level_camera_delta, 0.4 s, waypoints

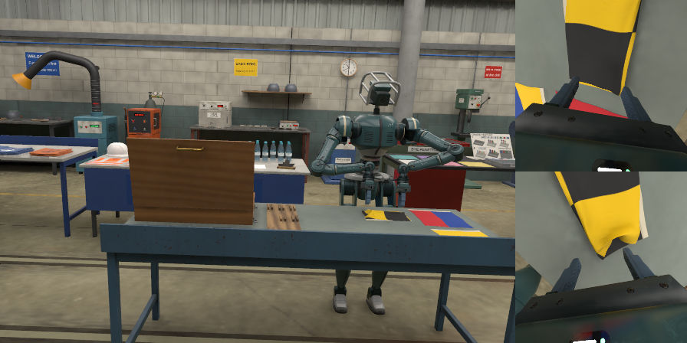R 667 610 2177, -5 94 -34, -17 -35 -92, 77. L 850 610 2138, -9 93 -35, 17 36 92, 76. Base. Camera 663, 1 20 98, 100 -3 0

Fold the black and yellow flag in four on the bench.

R519488511514547489507 L481486443517550496508 B500500500
